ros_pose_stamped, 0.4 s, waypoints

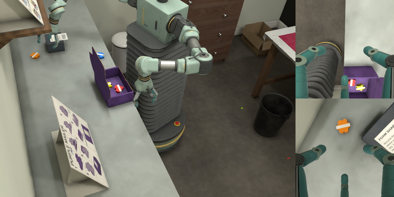R 603 -400 999, 31 -18 -93, -92 19 -34, 90, tips 0 -53 147, 46 26 147, -46 26 147. L 467 363 1019, 0 0 -100, 98 21 0, 90, tips 0 53 146, 46 -27 147, -46 -26 147. Base. Camera 1294 1244 2269, -49 -50 -72, -75 65 6
right_pose: {position: {x: 0.6029, y: -0.3998, z: 0.9986}, orientation: {x: -0.613, y: 0.769, z: -0.170, w: 0.069}}
right_gripper: {position: 0.0898}
right_thumb: {thumb_x: 0.0000, thumb_y: -0.0530, thumb_z: 0.1465}
right_index: {index_x: 0.0458, index_y: 0.0261, index_z: 0.1467}
right_middle: {middle_x: -0.0460, middle_y: 0.0262, middle_z: 0.1466}
left_pose: {position: {x: 0.4668, y: 0.3630, z: 1.0193}, orientation: {x: 0.629, y: 0.777, z: -0.001, w: 0.000}}
left_gripper: {position: 0.0900}
left_thumb: {thumb_x: 0.0000, thumb_y: 0.0532, thumb_z: 0.1464}
left_index: {index_x: 0.0460, index_y: -0.0266, index_z: 0.1468}
left_middle: {middle_x: -0.0457, middle_y: -0.0263, middle_z: 0.1468}
base: {forward: 0.0000, left: 0.0000, turn_left: 0.000}

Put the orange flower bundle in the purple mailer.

right_pose: {position: {x: 0.6503, y: -0.4604, z: 0.9614}, orientation: {x: -0.587, y: 0.781, z: -0.172, w: 0.130}}
right_gripper: {position: 0.0904}
right_thumb: {thumb_x: 0.0000, thumb_y: -0.0525, thumb_z: 0.1465}
right_index: {index_x: 0.0456, index_y: 0.0269, index_z: 0.1466}
right_middle: {middle_x: -0.0463, middle_y: 0.0264, middle_z: 0.1466}
left_pose: {position: {x: 0.4667, y: 0.3631, z: 1.0192}, orientation: {x: 0.629, y: 0.777, z: -0.001, w: 0.000}}
left_gripper: {position: 0.0906}
left_thumb: {thumb_x: 0.0000, thumb_y: 0.0530, thumb_z: 0.1464}
left_index: {index_x: 0.0462, index_y: -0.0267, index_z: 0.1460}
left_middle: {middle_x: -0.0461, middle_y: -0.0268, middle_z: 0.1473}
base: {forward: -0.0001, left: 0.0002, turn_left: 0.000}
